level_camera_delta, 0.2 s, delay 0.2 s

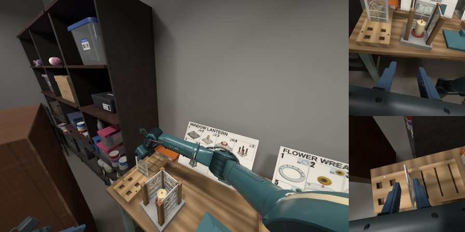R -187 466 516, -47 84 28, 56 3 83, 25. L -283 480 183, 57 57 59, 72 1 -69, 42. Base. Head -26 23. Camera 629, 0 39 92, 100 0 0

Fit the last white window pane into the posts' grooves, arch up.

R496528503500500500494 L500500500 B500500500
